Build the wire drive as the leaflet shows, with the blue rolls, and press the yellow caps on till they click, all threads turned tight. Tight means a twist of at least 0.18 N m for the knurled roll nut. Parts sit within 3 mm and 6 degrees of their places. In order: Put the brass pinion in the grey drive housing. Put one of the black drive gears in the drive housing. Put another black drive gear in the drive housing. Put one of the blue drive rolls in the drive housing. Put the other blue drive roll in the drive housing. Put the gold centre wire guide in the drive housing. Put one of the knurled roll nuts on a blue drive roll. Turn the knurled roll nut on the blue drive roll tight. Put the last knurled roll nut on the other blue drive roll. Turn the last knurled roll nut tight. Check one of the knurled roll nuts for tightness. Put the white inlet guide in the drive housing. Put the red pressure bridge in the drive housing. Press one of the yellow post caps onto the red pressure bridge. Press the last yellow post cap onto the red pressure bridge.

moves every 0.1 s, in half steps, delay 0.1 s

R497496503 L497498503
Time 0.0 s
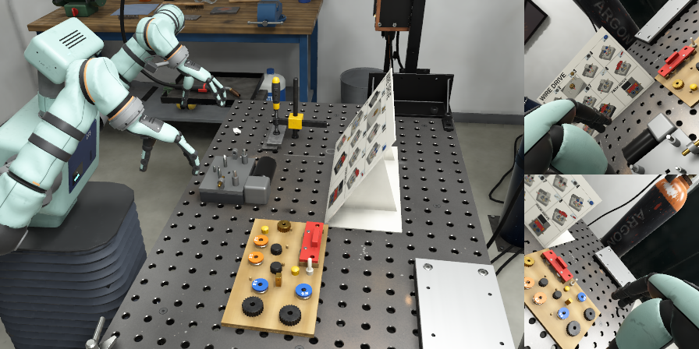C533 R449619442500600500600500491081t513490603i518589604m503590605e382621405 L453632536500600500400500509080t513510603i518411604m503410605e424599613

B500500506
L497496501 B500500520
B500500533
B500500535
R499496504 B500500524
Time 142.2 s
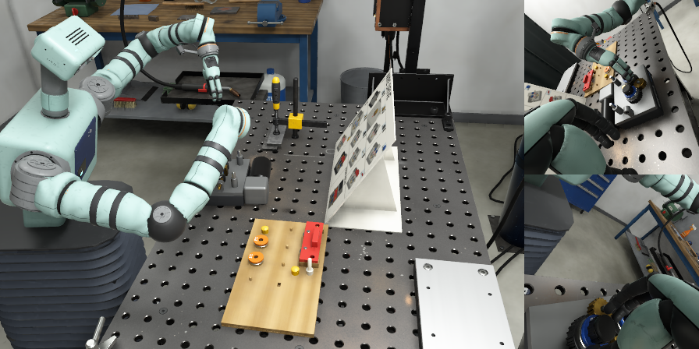C533 R457678531500600500449500586038t513514604i517564605m503565605e436664457 L453653596500600500463500593034t513484604i518437605m503437605e392633660

Rt500505500i500495500m500495500
Rt500505500
Rt500505500i500495500m500495500
Rt500504500i500495500m500495500
Rt500504500i500495500m500495500
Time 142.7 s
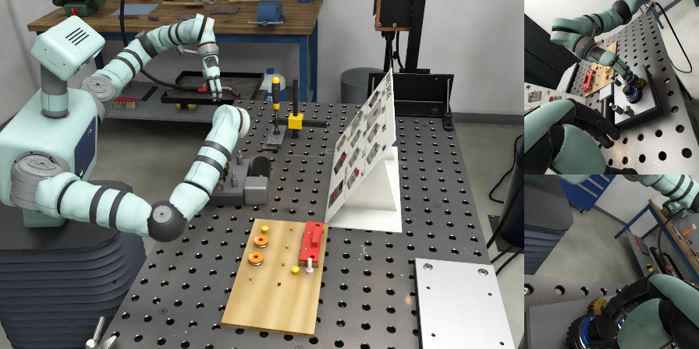C533 R457678532500600500449500586028t513519605i517559605m503559605e436664457 L453653596500600500463500593034t513484604i518437605m503437605e392633660

Rt500504500i500495500m500495500
Rt500505500i500501500m500495500
Rt500499500i500501500m500495500
Rt500508498i500493498m501498499
Rt501516495i500487496m501496497
Rt501516495
R497498497500506500500t501516495m500494498
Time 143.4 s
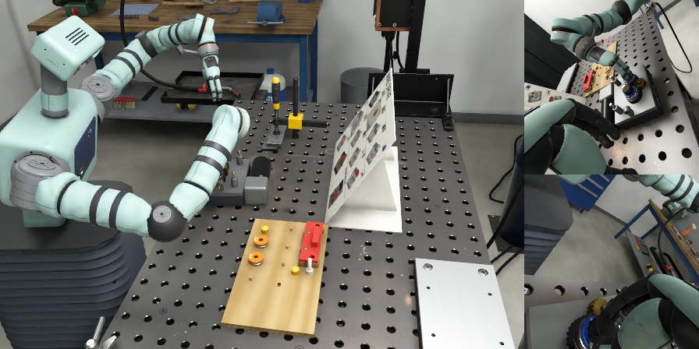C533 R457678532500600500449500586018t513524604i518555605m503554605e436664457 L453653596500600500463500593034t513484604i518437605m503437605e392633660

R497496497500542500500i499488497
R497496497501580498500t501517495e484518456
R497496497501596498500t503518494i499487496
R499498497500602500500t507520493i499487495m501492496e485498459
R501498498500602500500t511521493i498487495m501490496
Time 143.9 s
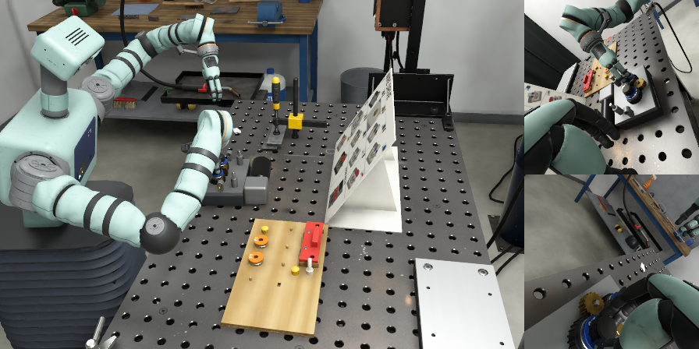C533 R457678532500600499497501600016t507525604i519553605m503555606e433666449 L453653596500600500463500593034t513484604i518437605m503437605e392633660

R501496496501602498500t514521493e498468480
R503496497501602498500m500490496
R506496494501596498500t513522492m500488495
R505496491501560498500
R505496491501524498500t516522492i497490497
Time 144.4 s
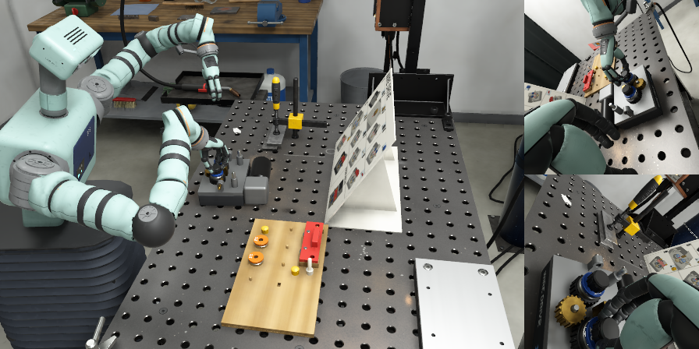C533 R456678533499600500579501561015t505525604i519550604m504556606e433655446 L453653596500600499463501593034t513484604i518437605m503437605e392633660

hold
Rt515523491i498487495m500491496
Rt511517494i499489496m500494497
R499494497t503506499i499496499m500498499
Rt499499500i499500500m500501500
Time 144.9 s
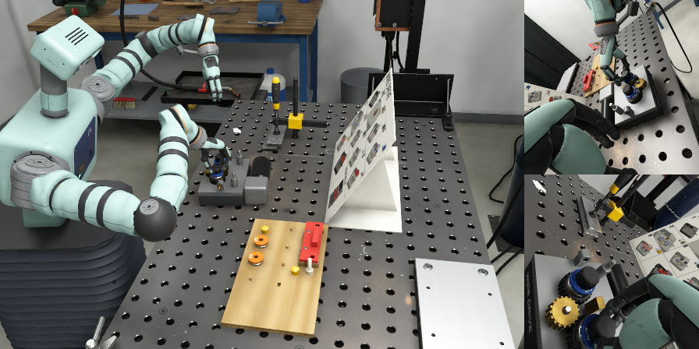C533 R458678532500600501585500553016t509525604i518554605m504553605e434653446 L453653596500600500463500593034t513484604i518437605m503437605e392633660

R497494497t499499500i500501500m500501500
R497492497498500499500t500498500i500501500m500502500
R497486497500490500500t501498500i500502500m500502500
R496482499500480500500t502495500i500505499m500505500
R498478499500474500500t503492500i499509499m500509500e499514497
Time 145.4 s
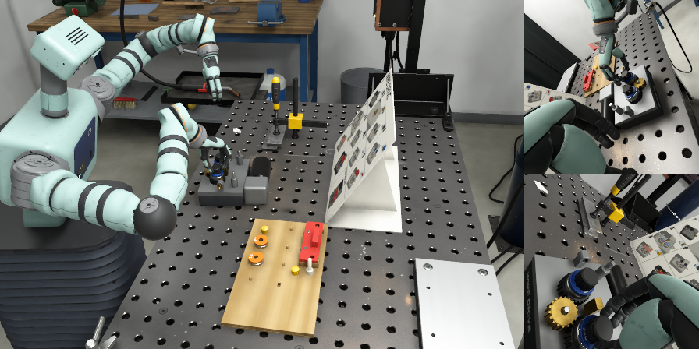C533 R457677532500600500583500556022t507522604i519557606m504556605e434653446 L453653596500600500463500593034t513484604i518437605m503437605e392633660

R500474500500468500500t503493500e498516499
R499478504500464500500t503496500i499504500
R499482508500464500500
R498488512500464500500
R499494516500464500500t501500500
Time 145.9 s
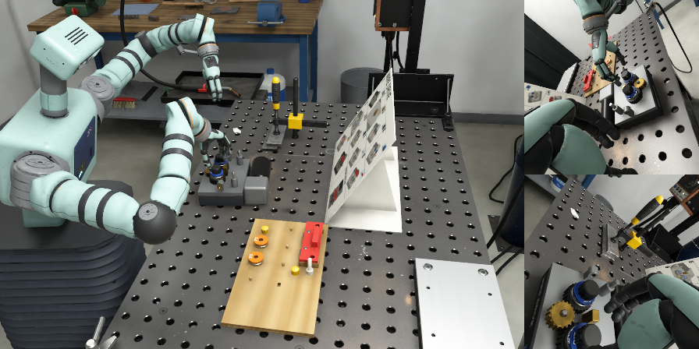C533 R458672533500600499562500578038t511514604i517565605m504565605e434655446 L453653596500600500463500593034t513484604i518437605m503437605e392633660

R500496519502464501500
R499496521502464501500
R500496519500466500500
R500498519500466500500
R499498521500464500500
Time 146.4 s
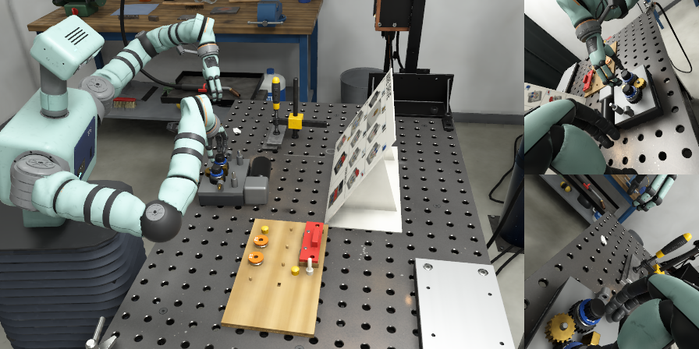C533 R458671538500600500532500595038t512514604i517565605m504565605e435658452 L453653596500600500463500593034t513484604i518437605m503437605e392633660

R499496521501464498500e508514537
R500496519501464498500e506514538
R500500517500464500500
R499504515500466500500
R498508512500466500500
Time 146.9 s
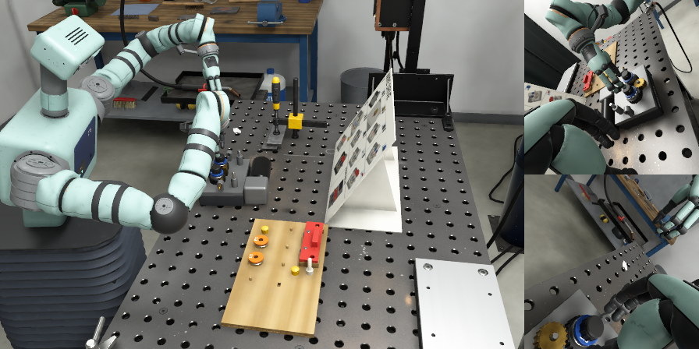C533 R459671544500600500497500600038t512514604i517565605m504565605e437661462 L453653596500600500463500593034t513484604i518437605m503437605e392632660

R500514506500464500500
R499520502500464500500
R498522499500468500500
R497520497501472498500
R497510497501484498500
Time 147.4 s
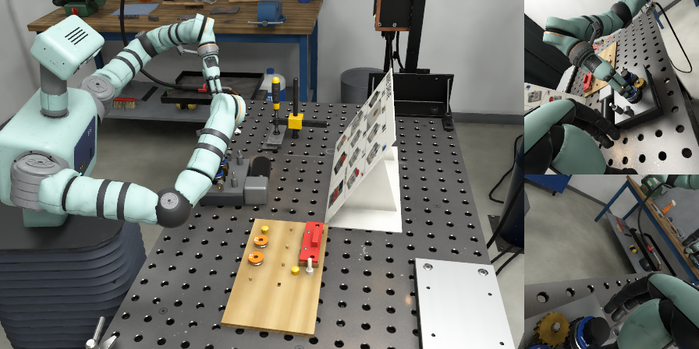C533 R459676547500600500464500593038t512514604i517565605m504565605e438663469 L453653596500600500463500593034t513484604i518437605m503437605e392632660

R496500499500496500500
hold
hold
R499498497t500502500i500498500m500497500
Rt500505500i500495500m500495500
Rm500495500
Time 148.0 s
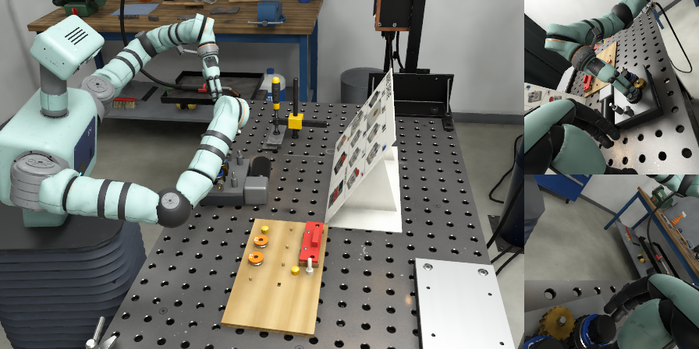C533 R459678546500600500458500591036t512515604i517564605m504563605e437664470 L453653596500600500463500593034t513484604i518437605m503437605e392632660

Rt500504500i500495500m500495500
Rt500503500i500495500m500495500
Rt500503500i500495500m500495500
Rt500503500i500495500m500495500
Rt500504500i501500500m500495500
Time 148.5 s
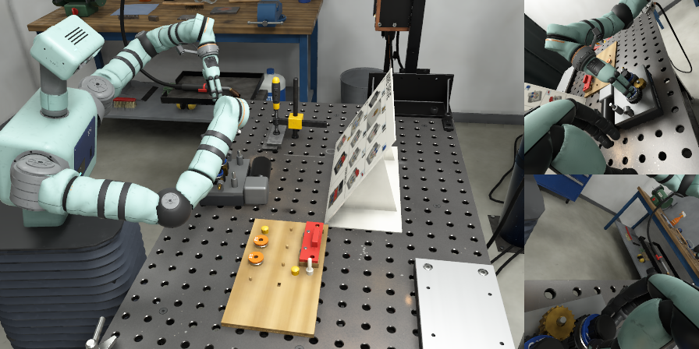C533 R459678546500600500458500591023t513521604i517557605m504556605e437664469 L453653596500600500463500593034t513484604i518437605m503437605e392632660

Ri500501500m500501500
Rt501500500i500498499m500499499
Rt501508498i500492498m500496498
Rt501516495i499487496m500492497
R499496497500506500500t501519494i499486496m500492497
R499496497500542500500t501513496i499490497m500494498
R499496497500582500500t501514496e492516457
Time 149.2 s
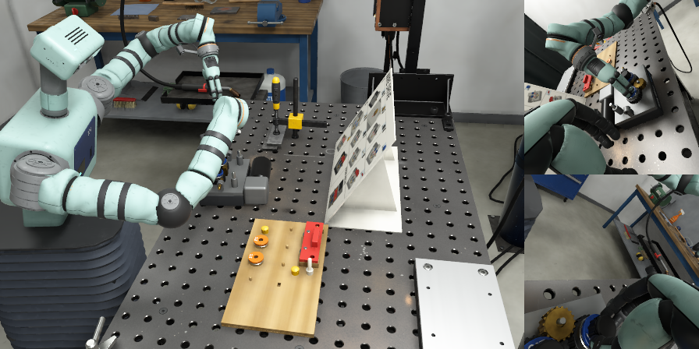C533 R459678547500600499464500593018t513524604i518554605m503554605e437664469 L453653596500600499463500593034t513484604i518437605m503437605e392632660

R499496496501600498500t503516495i499489497m501493498
R499496497501602498500t506519494i499487496e496490463
R497494497501602498500i499486495m500493497
R497494497503602499500t510518494e506462494
R497494497503602499500t513518494
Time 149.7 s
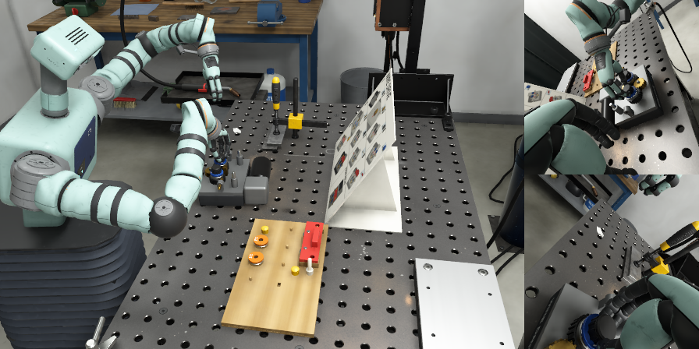C533 R459679547500600499553501585014t504526603i519554605m503553605e436662459 L453653596500600499463500593034t513484604i518437605m503437605e392633660

R497494497501596498500t516517494i498486495
R494492500501560498500
R491492501501522498500t517514495i498485494m500499500
R490492505t509515495i499485495m500497500
hold
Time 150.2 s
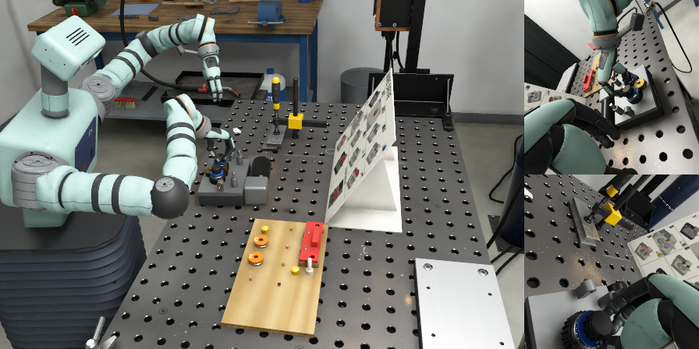C533 R460679545501600500590500544007t506531602i518553605m503547603e438651462 L453653595500600500463500593034t513484604i518437605m503437605e392632660

Rt509515495i499484495m501497499
Rt509516495i498483495m501497500 Lt500503501i500496501m500504498
Lt499511501i498487501m500516489
Lt500519500i496480500m501523476
Rt510516494i500482493m500497498 Lt500522498i495480498m502521464
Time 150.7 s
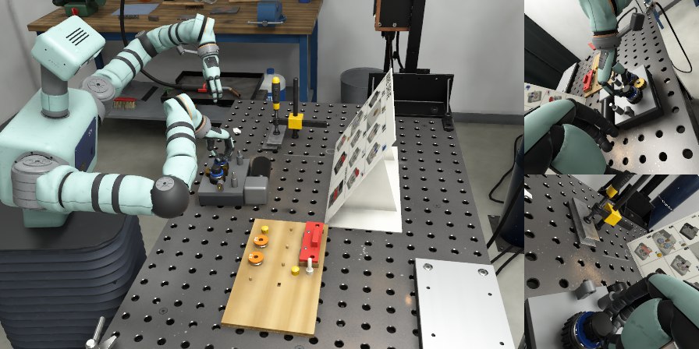C533 R460679545501600500590499544004t504532602i517553606m504544603e439650462 L453653595500600500463500593040t512491605i517428606m503448598e391632660

Li497487498
Lt500509498i499494498m501503483
hold
hold
Lm500500499
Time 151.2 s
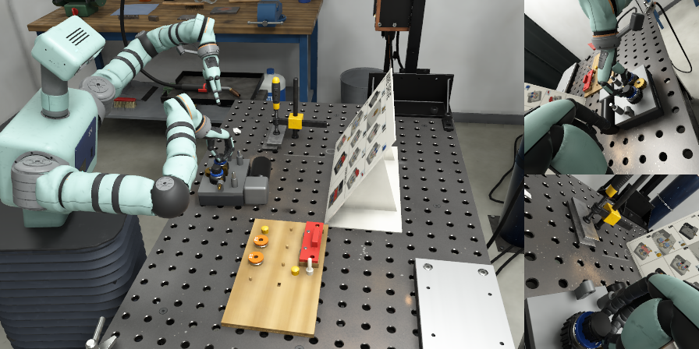C533 R460678545501600500590499543003t504532602i519553606m504544603e439650462 L453653595500600500463500593059t512511603i513414605m505464563e392632660

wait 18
R489494507t509514495i498484494m500498499 Lt500496501i499501500
Rt504506499i499493498m500499500 Lt500488502i499507501
R489492507t500499500i500501500m500501500 Lt500484501i500512500
R489488507 Lt500487501i500509500
R492476506t501498500i500501500m500501499 Lt500490500i500506499
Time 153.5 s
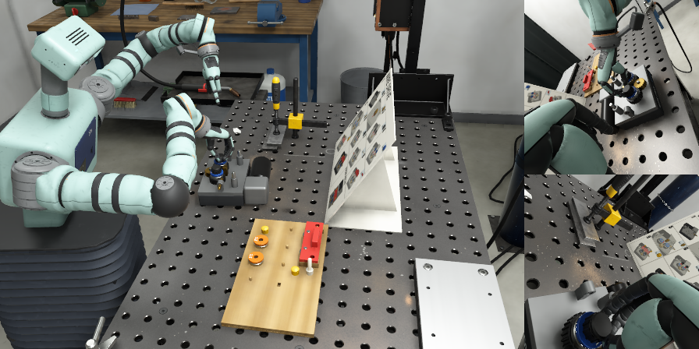C533 R460678546501600500590500544007t502531602i519555606m504546604e439650462 L453653595500600500463500593041t513498605i513424607m505464563e392632660

R496460501t502498500i500501499m500501499 Lt500489499i500507499
R508454477500502500500t502497500i500502499m500501498 Lt500489500i500510500
R525460445500506500500t505490501i500507499m500511500e493492459 Lt500492500i500511500
R542476421502510501500t506488502i499507500m500514502e486506442 Lt500498500i500505500
R551492408502512501500t506490502m500512502e482514437 Lt500498500i500504500
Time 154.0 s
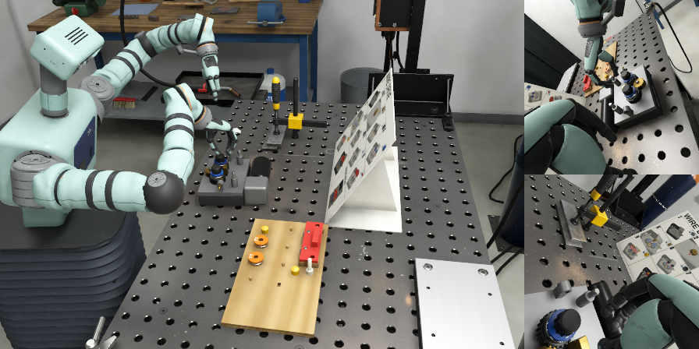C533 R463669539501600500591500541020t506524603i519560605m504554603e438646458 L453653596500600499463501593021t513484605i513437606m505464563e392633660

R552496406500514500500t504494501e477514437 Lt501495499i501508499m500500499
R549498407498514499500t503497501e477514443 Lt500499500i500502500
R549496407498514499500
R549496407500514500500 Lt500501500
R552496406500514500500
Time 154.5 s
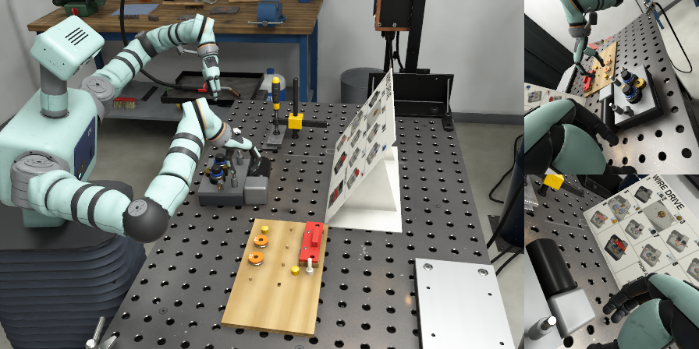C533 R478669513500600500596500529034t512516604i518563606m504563605e431649441 L453653596500600499463500593017t513482604i513440605m505464562e392633660

R552498406498514499500
R550496405498514499500
R549496407498514499500
R549496409501514498500
R549498407501514498500
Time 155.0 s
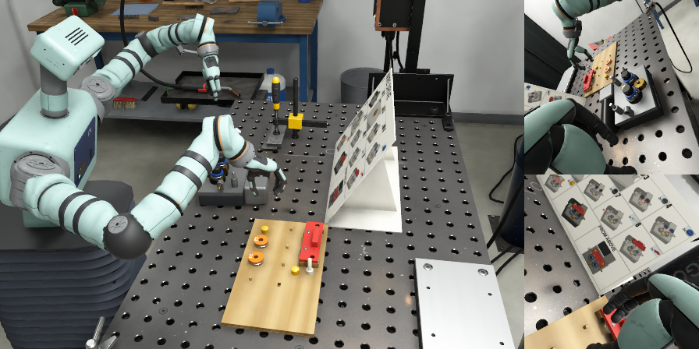C533 R493669487499600500599501516035t512516605i518563606m504563605e425650430 L453653596500600500463500593017t513482604i513440606m505464562e392633660

R552496406498514499500
R551498408498512499500
R548502411499512497500
R543510418499512497500
R537522430499510497500
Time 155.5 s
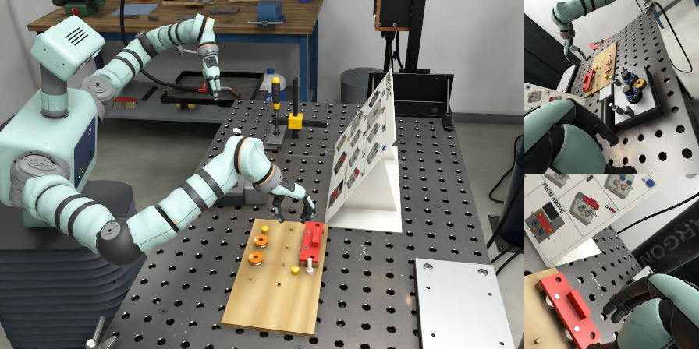C533 R508670461499600500600501504035t512516605i518563606m504563605e422650427 L453653596500600500463500593017t513482604i513440606m505464562e392633660

R530534445
R522542461
R512538477500502500500
R504520489
R499504497
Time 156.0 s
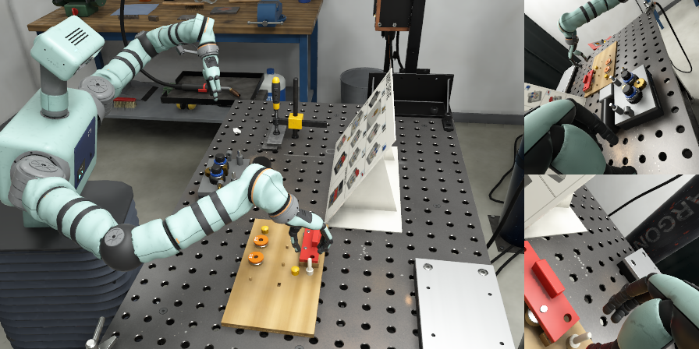C533 R514680449499600500600501500035t512516605i518563606m504563605e423654427 L453653596500600500463500593017t513482604i513440606m505464562e392633660

R497498501499500497500
hold
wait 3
R497496501
R497496503
hold
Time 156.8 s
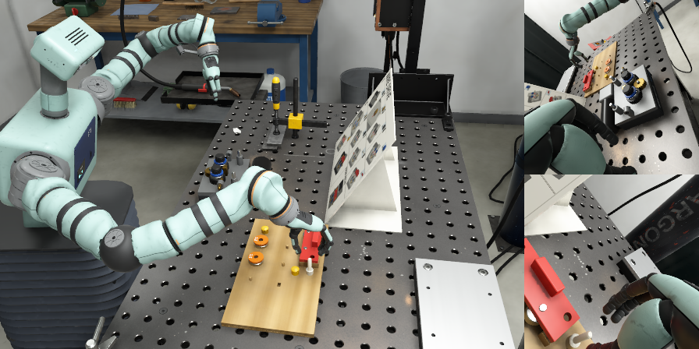C533 R515680449500600500600500500035t512516605i518563606m504563605e422655427 L453653596500600500463500593017t513482604i513440606m505464562e392633660

R497496501
hold
hold
R498512499t501506500i500494500m500496500
R498528499
R498534499502500501500t500506500i500494500m500495500
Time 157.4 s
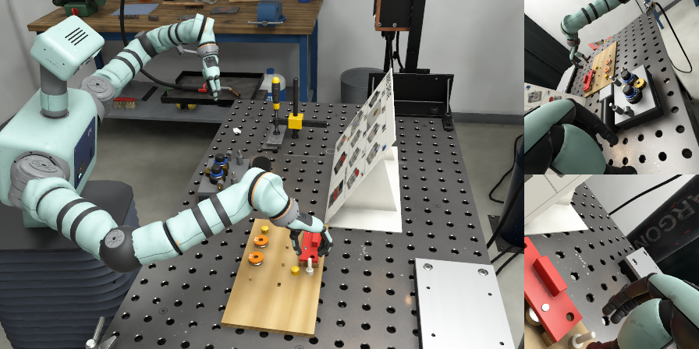C533 R515682449500600500600500500029t513518605i518560606m504561605e422655427 L453653596500600500463500593017t513482604i513440606m505464562e392633660

R498530499t500504500i500496500m500495500
R497516501t500505499i500496499m500499500
Rt500501500i500499500m500499500
Rt500505499i499496499m500499500
Rt501510497i499493498m500496499
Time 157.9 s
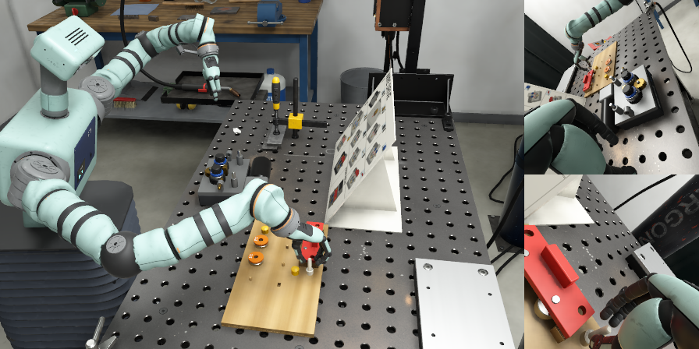C533 R515688449500600501600500500019t513524604i518555605m504557605e422659427 L453653596500600500463500593017t513482604i513440606m505464562e392633660

Rt500499500i500501500m500499500
hold
Rt499499502i500499501m500496501
Rt500502501
Rt500504500i500495500m500495500
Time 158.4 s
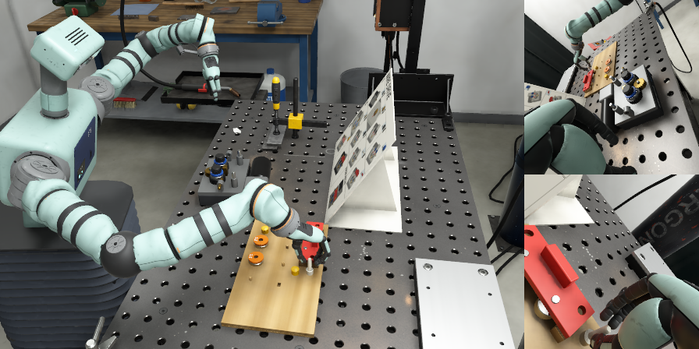C533 R515688449500600500600500500013t513526604i517552605m504553606e422659427 L453653596500600500463500593017t513482604i513440606m505464562e392633660

Rt500505500i500495500m500494500
Rt500505500i500495500m500494500
Rt500504500i500495500m500494500
Rt500501500i500495500
Rt500504499i500498499m500499499
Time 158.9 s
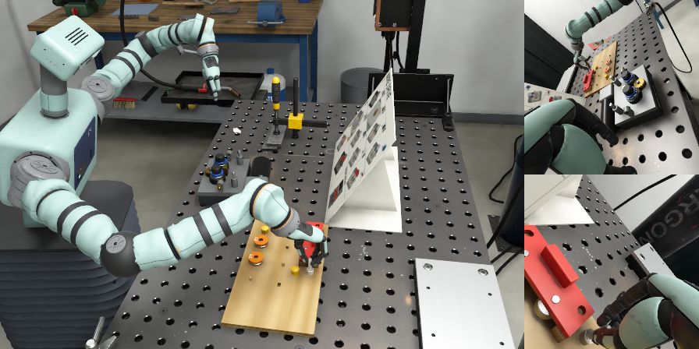C533 R515688449500600500600500500002t513531605i518546606m504545606e422659427 L453653596500600500463500593017t513482604i513440606m505464562e392633660

Rt500509497i500496498m500498498
Rt501513495i500495497m500497498
R498486499m500496498
R496466501i499495498m500494497
R492446510m501494497
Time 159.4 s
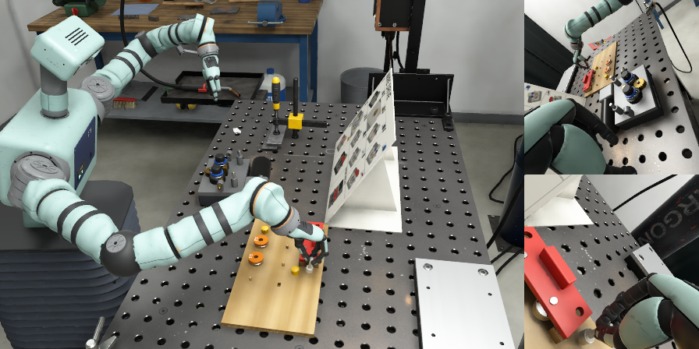C533 R515686449500600500600500500000t514535603i518542604m503546606e422658427 L453653596500600500463500593017t513482604i513440606m505464562e392633660

R486430527
R479420541 L507500492
R477416549 L526506479
R473428558504500499500 L540510470
R466448573513500500500 L546512465497496503500
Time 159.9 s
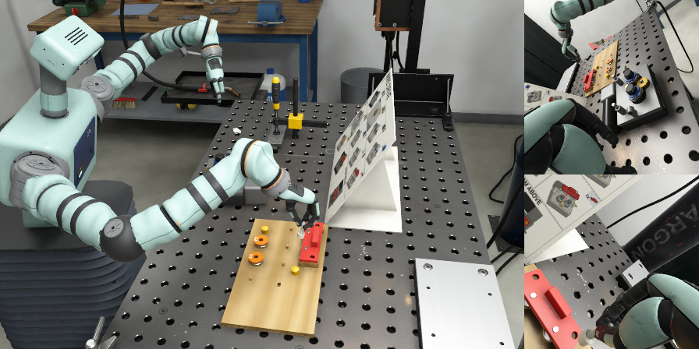C533 R510667459500600501600500500000t513535603i517542604m504547606e424650429 L457654593500600500463500593017t513482604i513440606m505464562e396634659

R461468582517502500500 L538510469490488505500
R459484587519502500500 L524506479484480509500
R456492590523502500500 L513504488481474512500
R456496590523502500500 L505504491480474514500
R458498591523502500500 L505504493480474514500
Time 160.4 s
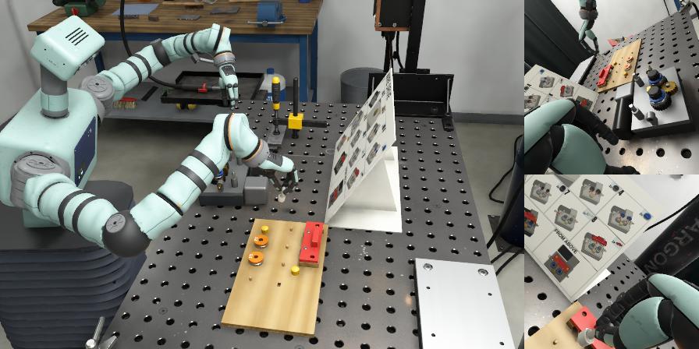C533 R500661483502598518600499498000t513535603i517542604m504547606e425648430 L465657586491599486448507585017t513482604i513440606m505464562e404638655

R458500591523502500500 L505504493478474514500
R458500589523502500500 L502502494478474514500
R458498589523502500500 L501502496480474516500
R458498589523502500500e519522532 L500502494480474516500
R458498589523500500500 L500504494480474514500
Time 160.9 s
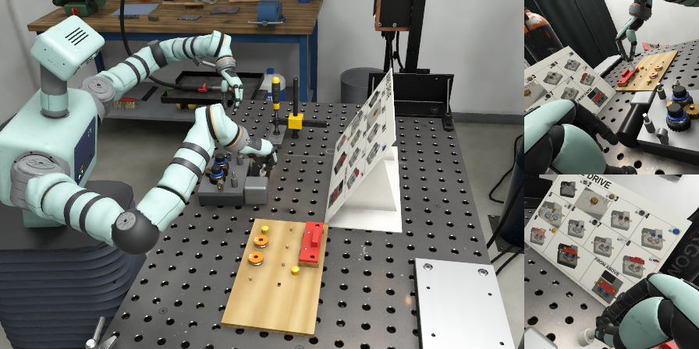C533 R489661509503593538600499495000t513535603i517542604m504547606e428650434 L466659584483592464428513568017t513482604i513440606m505464562e400640657

R458498589522500499500 L499504496480474514500
R456500590522502499500 L499502497480474514500
R456500589523502500500t502509497 L497502497480474514500
R456498589523502500500 L498502495478474514500
R458498589522502499500 L498504495478474516500
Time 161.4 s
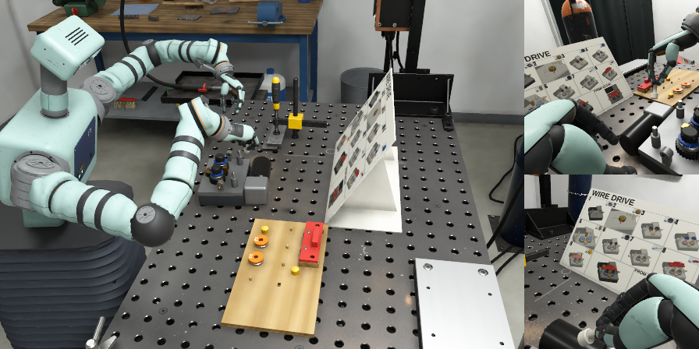C533 R478662535505582556600499493000t513535603i517542604m504547606e433655444 L466660582482580443411512545017t513482604i513440606m505464562e395640660

R458498589522502499500t500509497 L498504495480474516500
R460500585522502499500 L498502495480474514500
R460500579522502499500 L496504494480476514500
R466498568518502498500t501509497 L495504496480476514500
R474498550513502498500 L495502496483478513500
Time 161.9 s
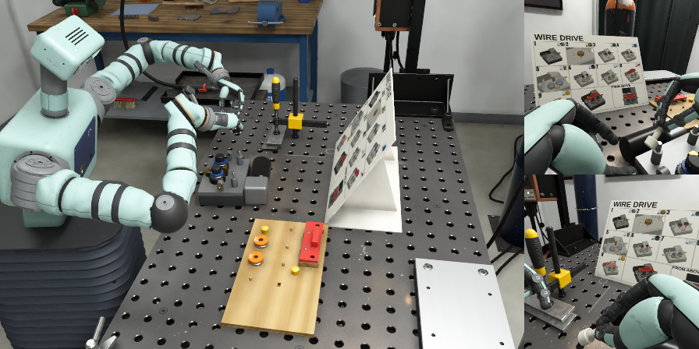C533 R467662560506570571600500491000t513535604i517542604m504547606e437660461 L466662581488564424402505520017t513482604i513440606m505464562e390639662

R484498528509500499500 L496500494489484509500
R493498508 L498498495494492504500
hold
hold
hold
L496496499
